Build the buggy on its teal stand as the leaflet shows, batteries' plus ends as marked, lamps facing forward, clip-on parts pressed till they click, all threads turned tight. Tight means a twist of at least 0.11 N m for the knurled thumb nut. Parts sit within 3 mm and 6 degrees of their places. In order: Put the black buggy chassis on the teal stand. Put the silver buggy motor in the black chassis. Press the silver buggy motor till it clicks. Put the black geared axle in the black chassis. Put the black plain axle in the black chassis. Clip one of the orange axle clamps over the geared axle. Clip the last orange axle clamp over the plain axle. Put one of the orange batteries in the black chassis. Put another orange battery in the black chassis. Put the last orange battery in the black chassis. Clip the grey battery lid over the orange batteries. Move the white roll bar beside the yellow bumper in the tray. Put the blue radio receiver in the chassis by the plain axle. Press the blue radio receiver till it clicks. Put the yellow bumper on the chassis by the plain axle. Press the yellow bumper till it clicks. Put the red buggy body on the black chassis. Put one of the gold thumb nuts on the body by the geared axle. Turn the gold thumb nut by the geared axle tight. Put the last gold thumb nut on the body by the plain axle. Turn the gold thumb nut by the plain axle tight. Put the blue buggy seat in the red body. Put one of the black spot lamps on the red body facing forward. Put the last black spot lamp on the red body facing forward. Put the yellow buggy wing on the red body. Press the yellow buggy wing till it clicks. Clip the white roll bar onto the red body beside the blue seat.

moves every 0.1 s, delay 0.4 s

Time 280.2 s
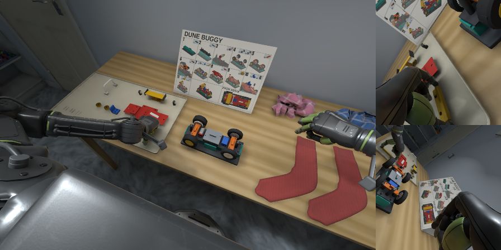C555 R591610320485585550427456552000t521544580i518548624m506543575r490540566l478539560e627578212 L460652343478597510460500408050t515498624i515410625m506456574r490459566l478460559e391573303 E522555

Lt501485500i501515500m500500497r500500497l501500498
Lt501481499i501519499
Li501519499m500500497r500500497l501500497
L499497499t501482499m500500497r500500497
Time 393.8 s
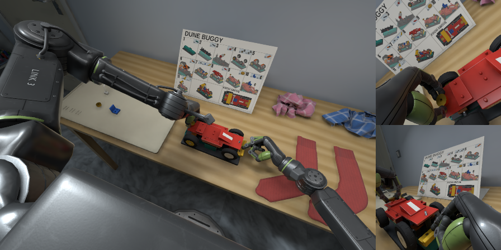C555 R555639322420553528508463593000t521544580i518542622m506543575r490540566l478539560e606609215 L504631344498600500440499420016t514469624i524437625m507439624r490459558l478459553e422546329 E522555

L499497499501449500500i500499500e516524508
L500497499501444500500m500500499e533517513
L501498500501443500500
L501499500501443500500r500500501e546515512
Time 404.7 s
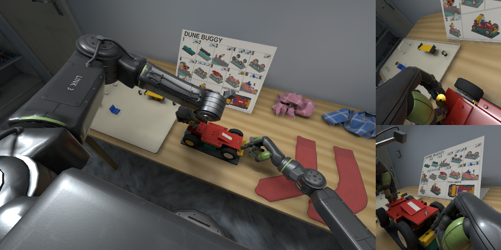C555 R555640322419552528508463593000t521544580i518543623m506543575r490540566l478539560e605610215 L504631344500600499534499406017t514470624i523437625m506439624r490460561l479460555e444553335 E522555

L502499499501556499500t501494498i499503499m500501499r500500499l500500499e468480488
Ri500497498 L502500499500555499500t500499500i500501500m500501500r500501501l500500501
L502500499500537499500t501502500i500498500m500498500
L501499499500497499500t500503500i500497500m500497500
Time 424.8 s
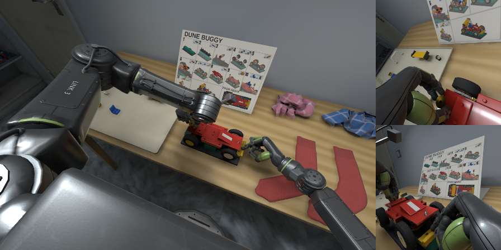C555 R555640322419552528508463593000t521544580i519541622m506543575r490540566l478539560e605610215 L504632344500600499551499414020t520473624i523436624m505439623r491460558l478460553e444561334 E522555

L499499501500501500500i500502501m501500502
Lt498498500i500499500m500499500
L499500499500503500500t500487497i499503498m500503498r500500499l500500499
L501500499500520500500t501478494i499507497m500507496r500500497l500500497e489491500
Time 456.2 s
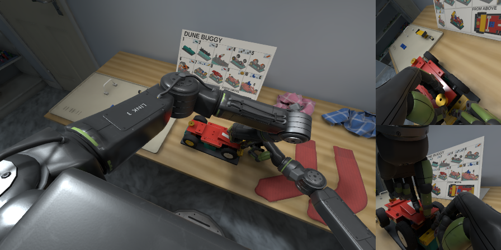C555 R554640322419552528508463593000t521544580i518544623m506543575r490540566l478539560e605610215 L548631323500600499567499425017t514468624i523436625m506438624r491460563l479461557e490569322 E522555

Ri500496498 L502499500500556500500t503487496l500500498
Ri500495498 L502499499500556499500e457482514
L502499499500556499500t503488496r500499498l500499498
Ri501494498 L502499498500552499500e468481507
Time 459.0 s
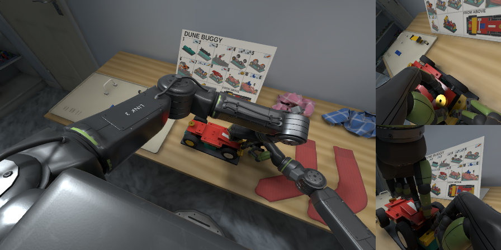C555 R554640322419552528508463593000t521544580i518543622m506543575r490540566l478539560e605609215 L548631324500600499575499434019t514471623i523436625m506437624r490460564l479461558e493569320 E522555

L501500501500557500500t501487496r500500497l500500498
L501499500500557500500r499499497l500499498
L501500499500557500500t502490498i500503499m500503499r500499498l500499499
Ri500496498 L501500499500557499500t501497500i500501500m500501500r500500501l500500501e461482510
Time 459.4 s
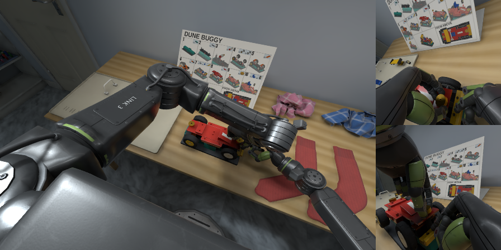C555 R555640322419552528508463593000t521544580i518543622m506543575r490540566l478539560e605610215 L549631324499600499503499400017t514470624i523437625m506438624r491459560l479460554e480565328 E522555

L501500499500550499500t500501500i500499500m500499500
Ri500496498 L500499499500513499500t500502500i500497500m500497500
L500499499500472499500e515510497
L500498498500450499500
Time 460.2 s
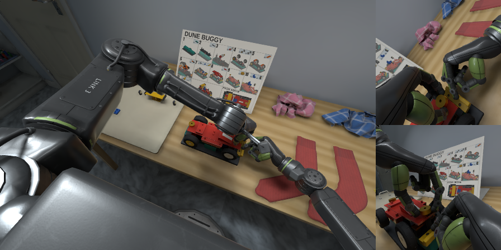C555 R555640322419552528508463593000t521544580i518542622m506543575r490540566l478539560e606609215 L549631324499600499437499423023t514473624i524435625m506436624r490459559l479460554e467560333 E522555

L498499499500444500500t501496500i500502501m500501501r500500507l500501506e535521478
L498499499500444501500t502495499i500501500m500501500l500501505e534509479
Ri500496498 L498499498500452501500t502490498i500503499m500504499r499500502l500500501e530493484
L499499499501490500500t502486496i499504498m500505498r500500497l501499497
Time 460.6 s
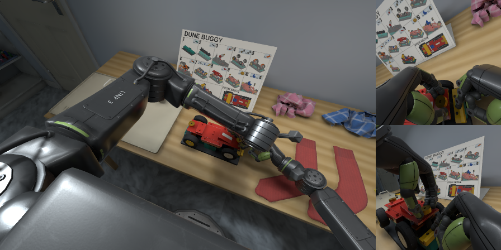C555 R555640322419552528508463593000t521544580i518542622m506543575r490540566l478539560e605609215 L548631324500600499514499401023t514473624i524435625m506435624r490459559l479460554e483570326 E522555

Ri500496498 L500499501500531500500r500500497e485493511
L499500502500551500500t502488497i499507498m500504499r500500497l501499498
L500499502500556500500r500500497l500500498
Ri500496498 L500499501500557500500l500500498e462489520
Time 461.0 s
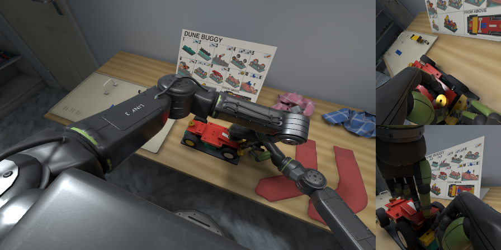C555 R554640322419552528508463593000t521544580i518543623m506543575r490540566l478539560e605609215 L548631324500600499575499434019t514470624i524436625m506437624r490460565l478461558e493569320 E522555

L501500501500557499500t502487497r500500497l500500498
Ri500497498 L501500500500557499500i499505499r500499497l500499498
L501499499500557499500t502490497i500504499m500502499r500500498e458480514
L502500499500556499500t501496499i500501500m500501500r500500501l500500501
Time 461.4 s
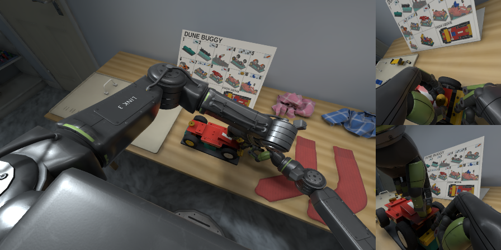C555 R555640322419552528508463593000t521544580i518543623m506543575r490540566l478539560e605610215 L548631324499600499513499401017t514469624i523437625m506439624r490460561l479460555e480566328 E522555

Ri500496499 L502500499500549499500t500501500i500499500m500499500
L501499498500513499500t501502500i500497500m500497500e493496501
Ri500495498 L500498498500472499500
Ri500497498 L500498498500451500500e533518492
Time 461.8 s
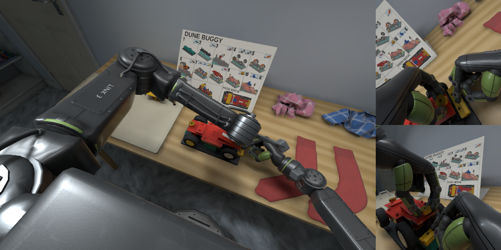C555 R555640322420552528508463593000t521544580i518543622m506543575r490540566l478539560e606609215 L549631324498600500437499423017t513470624i523437625m506439624r490459558l478459552e463558334 E522555

L500499499500445500500i500501500
Ri499500499 L500499499501443500500i500501500e543519485
L499499499501443500500
Ri499498499 L498498499501444500500e540519479
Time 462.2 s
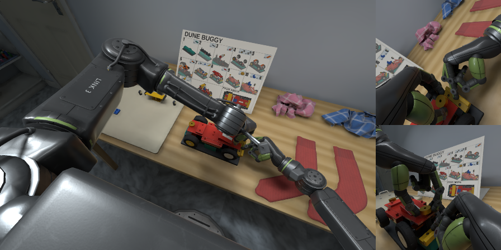C555 R555640322419552528508463593000t521544580i518542622m506543575r490540566l478539560e606610215 L549632324499600500437499423022t513473624i524434625m506437624r490459560l478460554e467561333 E522555

Ri498499500 L498499499500443501500t501500500i500499500m500498501r500500507l500501506
L498499499500443501500t502495499i500501500m500500501r500500506l501501505e534511478
Ri500496498 L498500499500451501500t502490498i500503499m500502499r500500502l501500502e529494484
Ri500496498 L499499500501490500500t502486497i499506499m500506498r500500497l501500497
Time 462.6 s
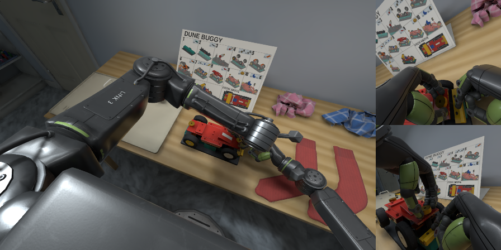C555 R555640322419552528508463593000t521544580i518544622m506543575r490540566l478539560e605609215 L548631324500600499514499401022t514473624i524435625m506436624r490459560l478460554e483569326 E522555

L499499501501531500500l501500497e484493512
Ri500495498 L499499502500552500500t502488497i499505499r500500497l500500498
L500499502500557499500i499506499r499500497l500500498
Ri501494497 L500499501500557499500l500500498e462488520
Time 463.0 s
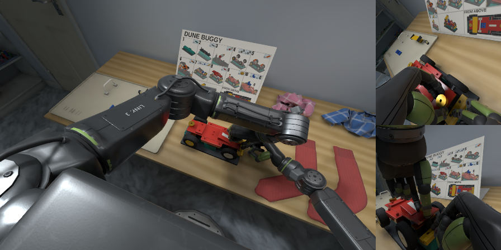C555 R554640322419552527508463593000t521544580i518544623m506543575r490540566l478539560e605610215 L548631324500600499572500431017t514469623i524436625m506437624r491460563l479460557e493570320 E522555

L501499501500557500500t502487496r500500497l500499498
L501500500500557500500r500499497l500499498
L501500499500557499500e456484514
L501500499500557499500
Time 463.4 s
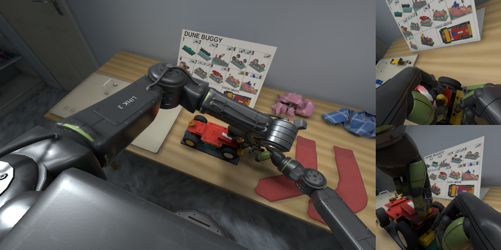C555 R555640322420552528508463593000t521544580i518543623m506543575r490540566l478539560e606609215 L548631324499600499503499400017t514469624i523437625m506439624r490460560l479461554e480565328 E522555

Ri501494497 L501500499500554499500t502487497m500502500r500499499l500499499e468480507
L501499499500535499500
Ri501494497
Ri501494497 Lt502488497i500504499r500499499l500499499
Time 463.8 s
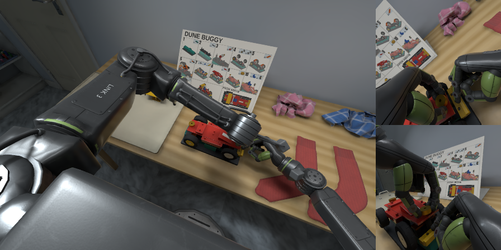C555 R555640322420552528508463593000t521544580i518542622m506543575r490540566l478539560e606609215 L549632324499600500437499422016t514470624i523437625m506439624r490459557l478460552e463559334 E522555

Ri501493497 Lt502490497i500503499m499500500
Ri502493497 Lt501493498i500502499m500499500
L501499498501503499500t500498500i500501500m501500500
Ri501493496 L501498498501500499500t500501500i500499500m501499500r500501501l500501501
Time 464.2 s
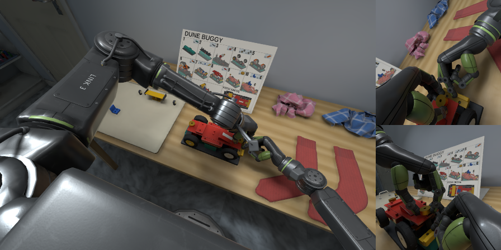C555 R555640322420553528508463593000t521544580i518542622m506543575r490540566l478539560e606609215 L549631324499600500412499453017t514470624i523438625m506439624r490458557l478459552e459554335 E522555

L501499498500480500500t500503500i500497500m500497500
Ri502494497 L501500498500458501500e525518495
L500499498500447500500
L500498499501444500500e542518488
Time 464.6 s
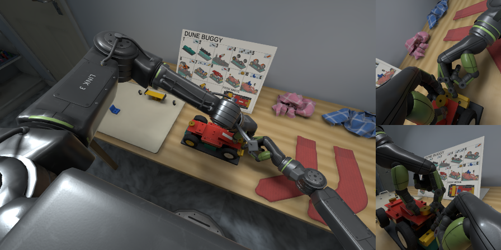C555 R555640322420552528508463593000t521544580i518541622m506543575r490540566l478539560e606609215 L549631324499600500412500453019t514472624i523437625m507438624r490458556l478458551e459555335 E522555

L499499499501443500500
L499499499501444501500i500499500m500499500r500501502l501501502e541519482
L498499499500444501500
L498499499500444501500t501496500i500503500m500501501r500501509l501502508
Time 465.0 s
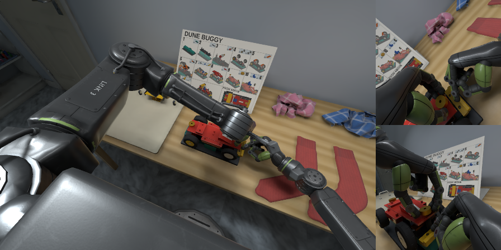C555 R555640322419552528508463593000t521544580i518541622m506543575r490540566l478539560e606610215 L549631324499600499454499411024t514474624i523434625m506436624r490459557l478459552e471563331 E522555

L498500498501444501500t501495499i500501500m500500501r500500507l501501506e533512478
Ri501494497 L498500498501452501500t501500500i500503500m500502501r500500506e528491485
L499499500501490500500t501496499i500499500m500500499l500500501
Ri501494497 L500499502500531500500t502491498i500502499m500502499r499500498l500500498e484493512
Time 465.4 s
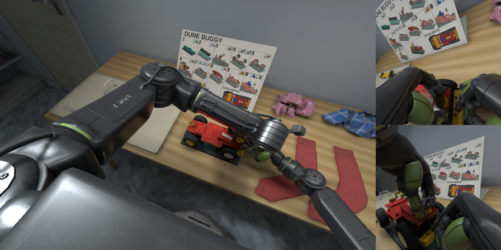C555 R555640322419552528508463593000t521544580i518542622m506543575r490540566l478539560e605609215 L548631324500600499534499406025t514474624i523434625m506435624r490460559l478460554e487572323 E522555

Ri501492496 L499500501500551500500t502485497i499505499m500505498
Ri499494497 L498499500500555499500t501486497r500500497l501500497
L499499501500556499500r500500497l501499497e462488520
L500499501500556500500i500505498m500505498
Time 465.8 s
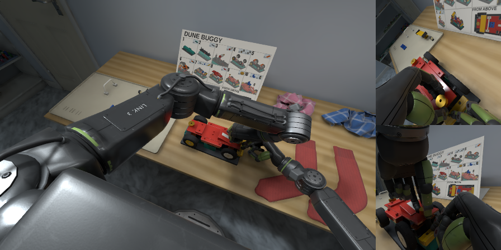C555 R555640322419552528508463593000t521544580i520542622m506543575r490540566l478539560e605610215 L548631324500600499567500425021t515472624i523436625m506436625r491460566l479461559e490569322 E522555

Ri501494497 L500500501500556500500r500500497l500500498
L500500501500557500500t499490497i500504499m500503499l500500499e457482514
Ri501495497 L500500500500557499500t500496499i499501500m500501500r500500501
L501500500500549499500t500501500i499498501m500499500l500500501e469482507
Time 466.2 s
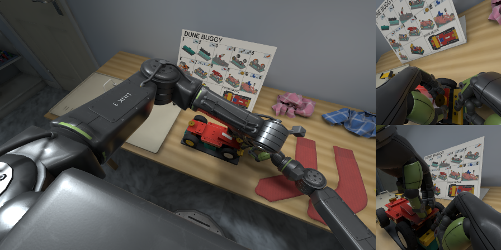C555 R555640322420552528508463593000t521544580i518542622m506543575r490540566l478539560e606609215 L549631324499600499493499400018t516470624i523437625m506438624r490460562l479460556e476564330 E522555

Ri500496498 L500499500500512499500t500502500i500497500m500497500
L500498500500471499500i500497500e515509497
Ri500496498 L501498499500450499500i500499500
L501499499501445500500e542518488
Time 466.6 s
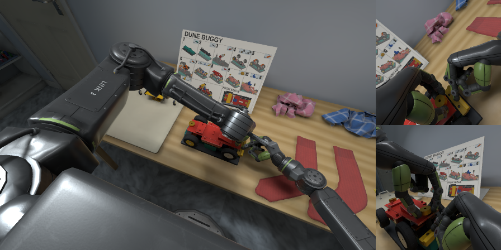C555 R555640322420552528508463593000t521544580i518541622m506543575r490540566l478539560e606610215 L549632324499600500422499437018t516471624i523437625m506438624r490460561l479460554e461557335 E522555

L499500499501443501500
L499499499501443500500
Ri501495498 L499499499500443500500e539521479
L498499499500444500500t499499500i501502500m500502501r500500504l500501504
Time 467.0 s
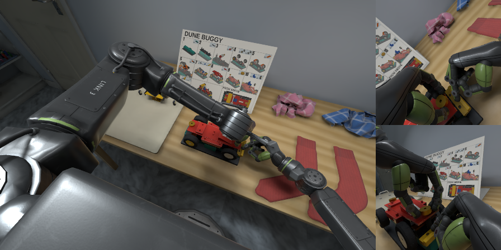C555 R555640322419552528508463593000t521544580i518542622m506543575r490540566l478539560e606609215 L549631324499600499463499407024t516473624i523434625m506435624r490460562l478460555e471563332 E522555

Ri501494497 L498499499500444501500t500495499i501501500m500500501e533510479
L498499499500452501500t500490498i500503499m500503499r500499501l501500501e531493484
Ri501495497 L500499500501490500500t501485496i499505498m500504498r500500497l501499497
L500499501501531500500t502486496r500500497l501499497e485494511
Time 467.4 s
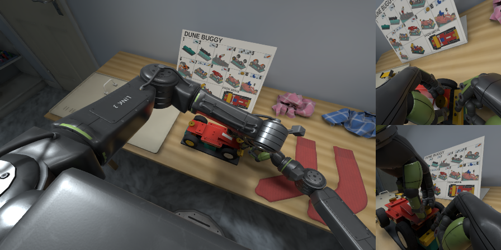C555 R555640322419552528508463593000t521544580i518542622m506543575r490540566l478539560e605609215 L548631324500600499534499406024t516473624i523435625m506435624r490460562l478460555e487572323 E522555

L499499502500551500500i499505499r500500497l501500498
Ri500493497 L499499502500556499500r500500497l500500498
Ri499494497 L500499501500557499500l500500498
L501499501500557500500i500505499r500500497l500500498
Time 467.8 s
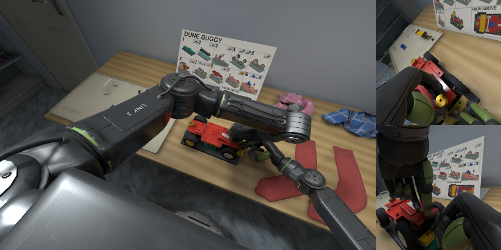C555 R554640322419552528508463593000t521544580i519542622m506543575r490540566l478539560e605610215 L548631324499600499560500420017t514469624i523437624m506438624r490460562l479460556e490569322 E522555

L501499501500557500500r500499497l500499498
L501500500500557499500t501490498i500503499r500500498
L501500499500558499500t501496499i500501500m500501500r500500501l500500501
L501499499500550499500t500501500i500498500m500498500e468482507
